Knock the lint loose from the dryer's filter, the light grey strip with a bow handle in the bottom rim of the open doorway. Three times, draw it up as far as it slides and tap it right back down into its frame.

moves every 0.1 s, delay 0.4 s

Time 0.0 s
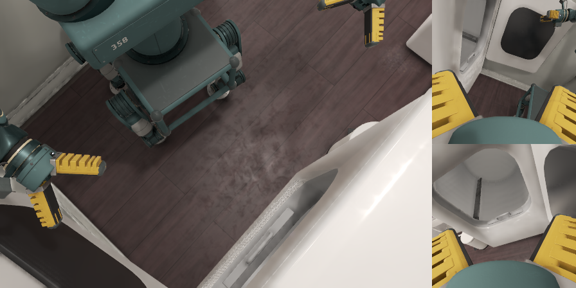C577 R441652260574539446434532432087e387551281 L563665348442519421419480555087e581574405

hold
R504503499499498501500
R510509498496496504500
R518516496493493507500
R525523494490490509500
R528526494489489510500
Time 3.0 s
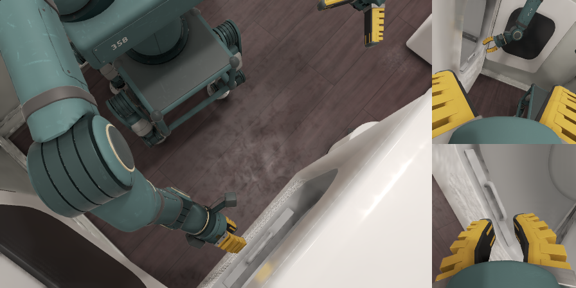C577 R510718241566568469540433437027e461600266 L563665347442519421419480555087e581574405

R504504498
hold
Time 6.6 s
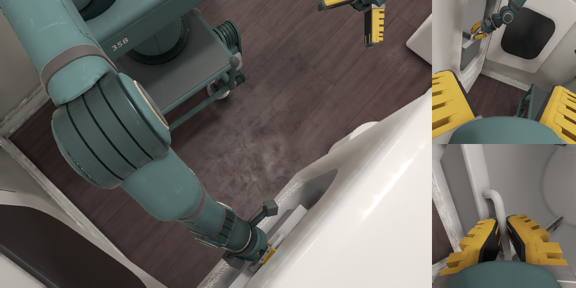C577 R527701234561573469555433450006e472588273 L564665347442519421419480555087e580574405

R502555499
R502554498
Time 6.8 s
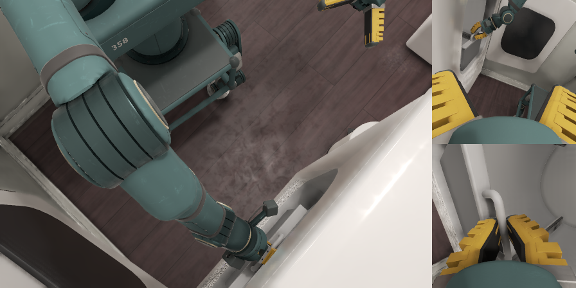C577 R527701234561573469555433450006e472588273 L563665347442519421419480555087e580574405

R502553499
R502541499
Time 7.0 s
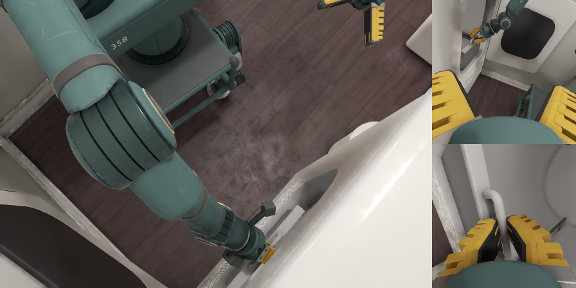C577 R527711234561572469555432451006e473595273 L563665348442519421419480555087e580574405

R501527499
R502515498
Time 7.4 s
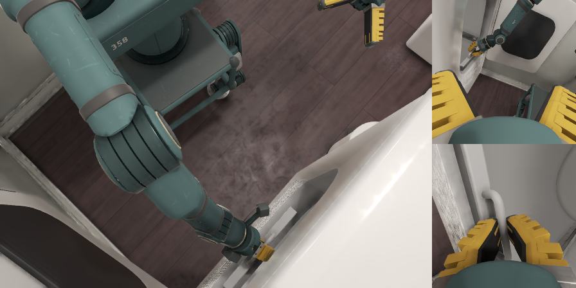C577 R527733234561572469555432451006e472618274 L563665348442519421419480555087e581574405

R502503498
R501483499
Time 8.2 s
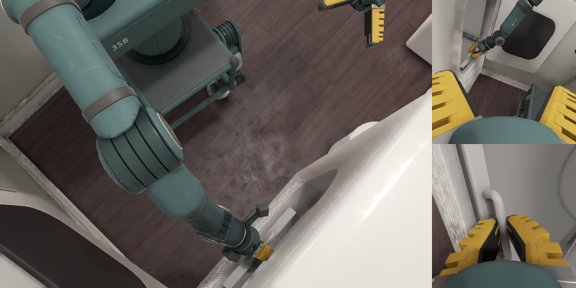C577 R527729234561573469555433450006e472620274 L563665347442519421419480555087e581574405

R502470498
R502485498
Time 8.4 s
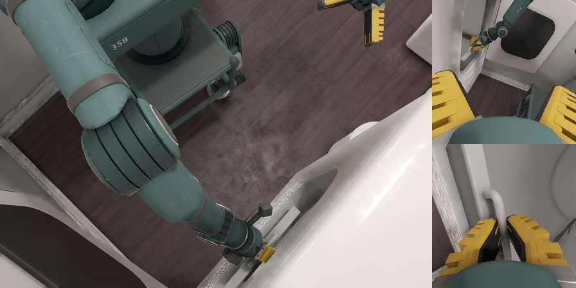C577 R527716234561573469555433450006e473606273 L563665347442519421419480555087e581574405

hold
hold
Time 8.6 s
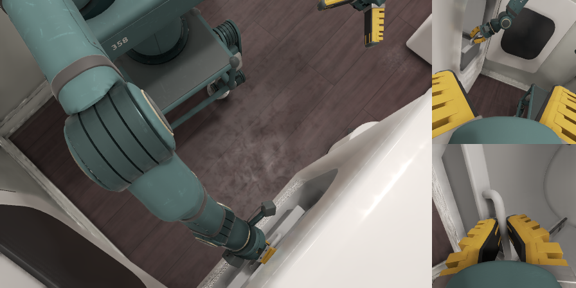C577 R527705234561573469555433450006e472594273 L563665348442519421419480555087e581574405

R502514498e500517497
R502536498e500536496
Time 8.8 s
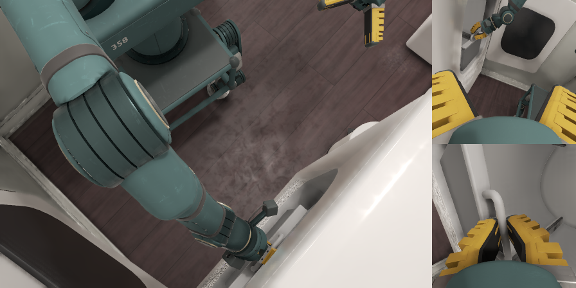C577 R527701234561573469555433450006e472589273 L564665347442519421419480555087e581574405

R502554498
R502556498
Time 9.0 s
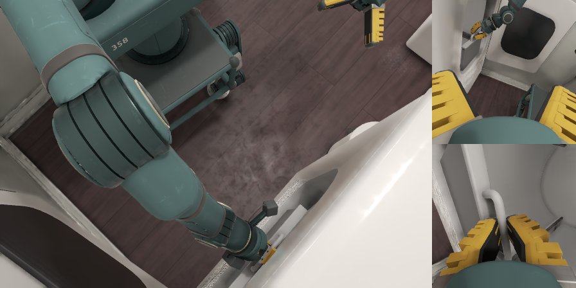C577 R527701234561573469555433450006e472588273 L563665347442519421419480555087e581574405

R502554498
R502552498
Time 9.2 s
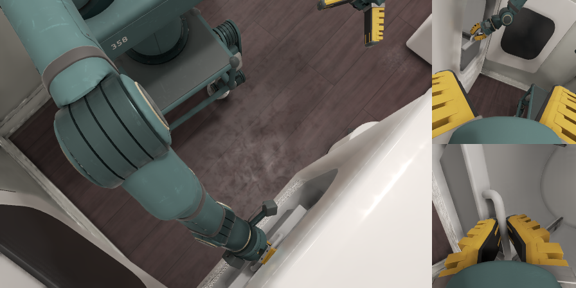C577 R527705234562572469554432451006e472590273 L563665348442519421419481555087e581574405

R502542498
R502527498
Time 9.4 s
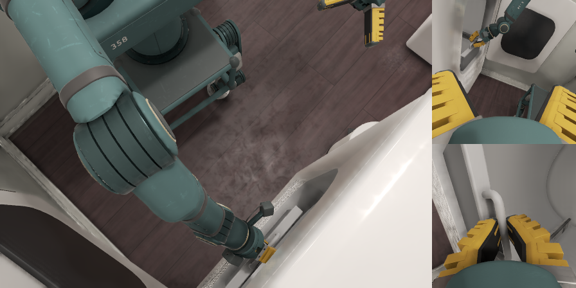C577 R527716234561572469555432451007e473601272 L563665347442519421419480555087e581574405

R502516498
R502511498
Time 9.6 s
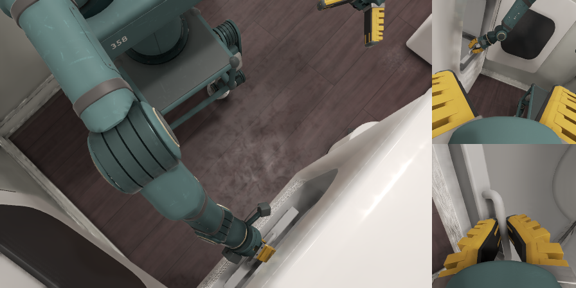C577 R527727234562572469555432451007e473612273 L563665348442519421419481555087e581574405

R502509498
R502503498
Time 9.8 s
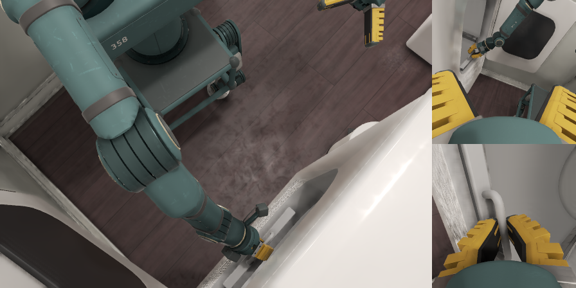C577 R527735234561572469555432451007e472622275 L563665348442519421419480555087e581574405

R502483498
R502459498
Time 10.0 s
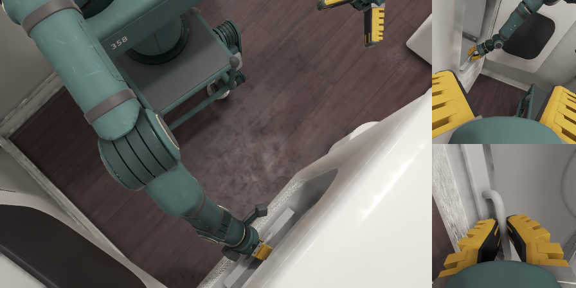C577 R527738234561572469555432451007e471626275 L563665348442519421419480555087e581574405

R502440498e504437489
R502437498
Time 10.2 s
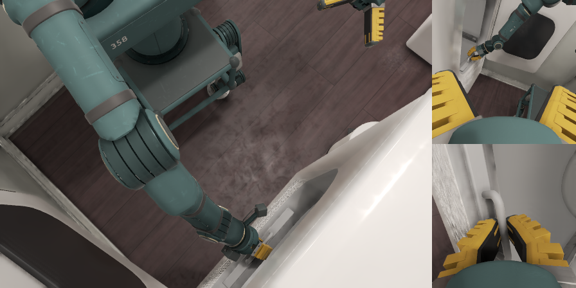C577 R527739234562572469555432451007e471628276 L563665348442519421419481555087e581574405

R502438498
R502441498
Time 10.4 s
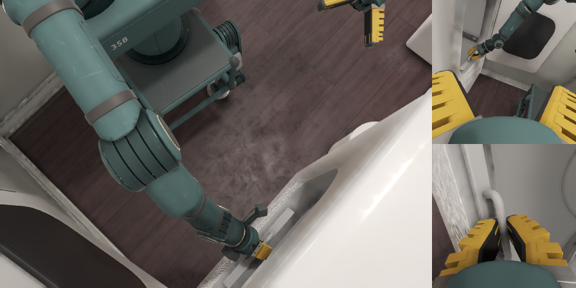C577 R527735234561573469555433450006e471626275 L564665347442519421419480555087e581574405

R502452498
R502469498
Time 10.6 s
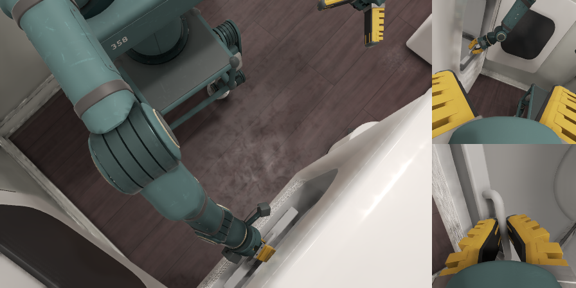C577 R527722234561573469555433450006e472613273 L563665348442519421419480555087e581574405

R502484498
hold
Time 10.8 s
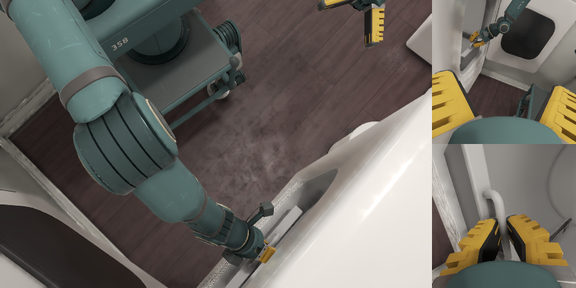C577 R527710234561573469555433450006e473600272 L563665347442519421419480555087e581574405

hold
R502514498
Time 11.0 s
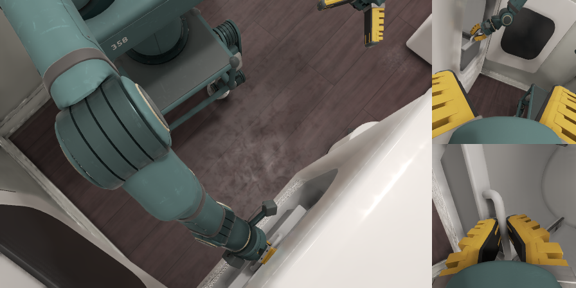C577 R527702234561573469555433450006e472591273 L563665348442519421419480555087e581574405

R503536498e502539496
R502554498
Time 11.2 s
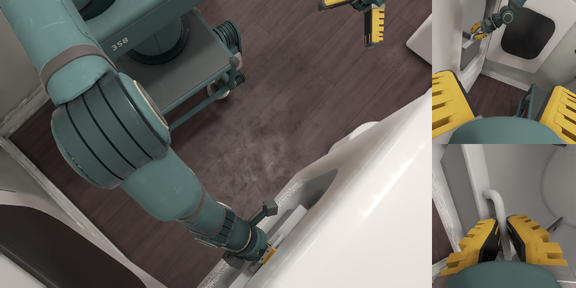C577 R527701234561573469555433450006e472588273 L564665347442519421419480555087e581574405

R502555498
R502555498
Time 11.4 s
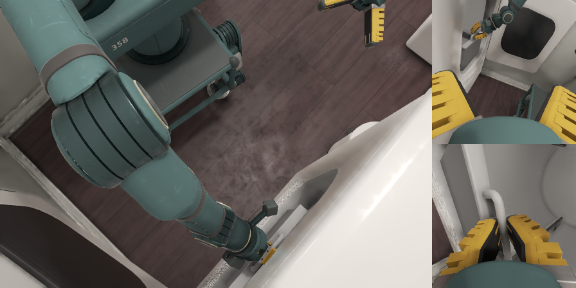C577 R527701234561573469555433450007e472588273 L563665347442519421419480555087e580574405

R502553498
R502541498
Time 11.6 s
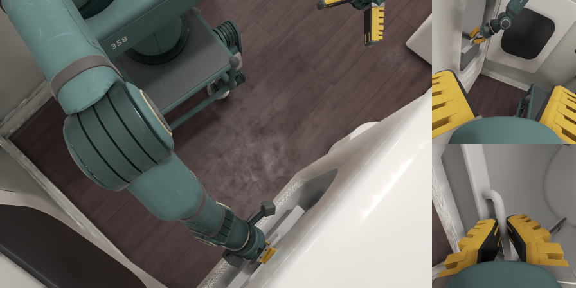C577 R527710234561572469555432451007e472595272 L563665348442519421419480555087e581574405

R502526498
R502516498
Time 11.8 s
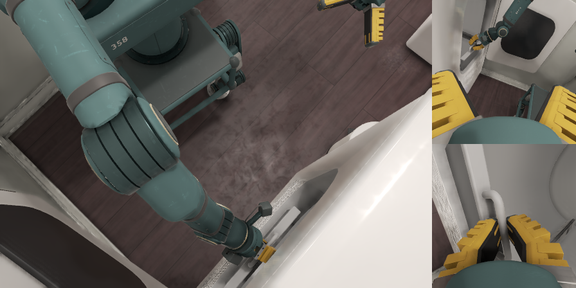C577 R527722234562572469555432451007e473606273 L563665348442519421419481555087e581574405

R502511498
R502508498
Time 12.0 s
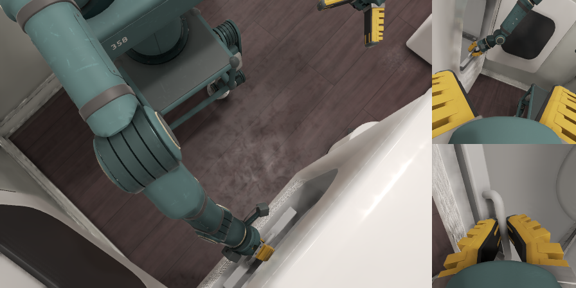C577 R527733234562572469555432451007e472618274 L563665347442519421419480555087e581574405

R502505498
R502505498
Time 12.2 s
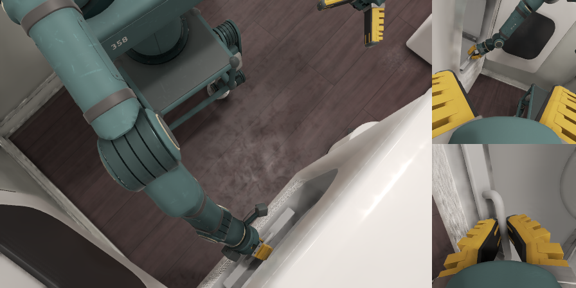C577 R527737234562572469555432451007e471625275 L563665348442519421419480555087e581574405

hold
hold
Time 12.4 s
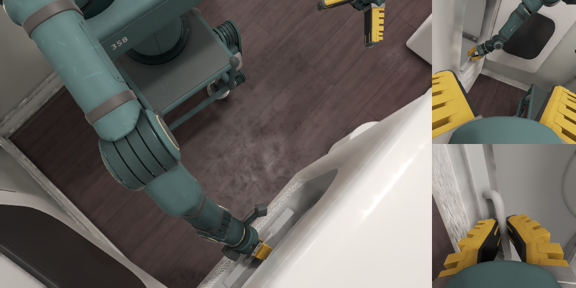C577 R527739234562572469555432451007e471627276 L563665348442519421419480555087e581574405

R500502499500500500519
R499500500
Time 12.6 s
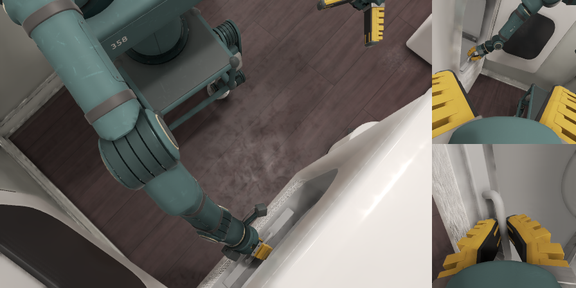C577 R527739234562572469555432451007e471628276 L563665348442519421419481555087e581574405

R500499500
R499498500
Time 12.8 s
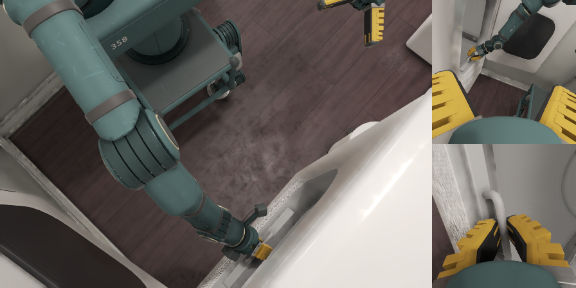C577 R527739234562572469555432451007e471628276 L563665348442519421419481555087e581574405

R492493504
R484484508500500499533
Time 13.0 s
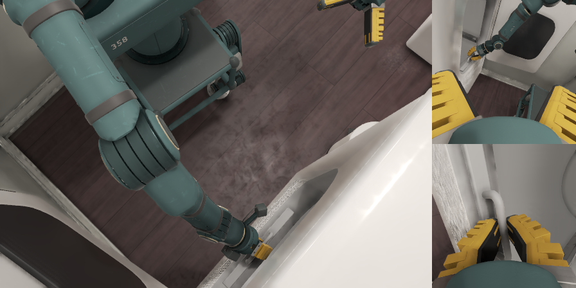C577 R527739234561572469555432451007e471628276 L563665348442519421419480555087e581574405

R475471513e499460489
R469464517500500500540e497451489
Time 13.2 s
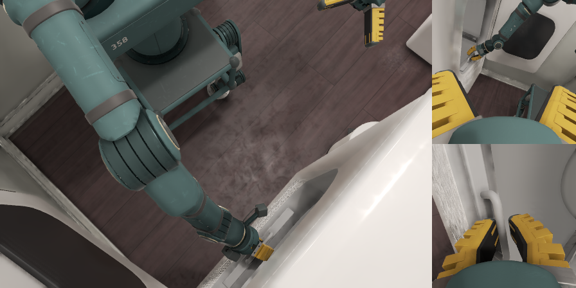C577 R527738234562572469555432451025e471627276 L563665348442519421419480555087e581574405

R467461518500500500526e495450491
R466460518e492451493 Le500500499
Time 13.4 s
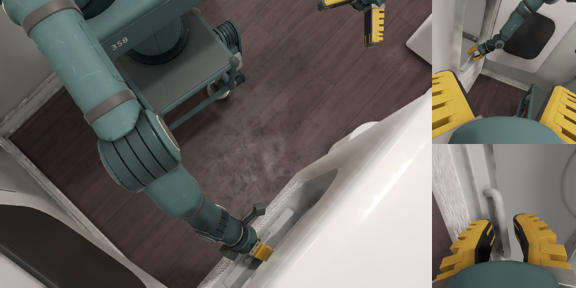C577 R525736235562572469555432451033e471625275 L563665347442519421419480555087e581574405

R471465516e491460495
R476472512
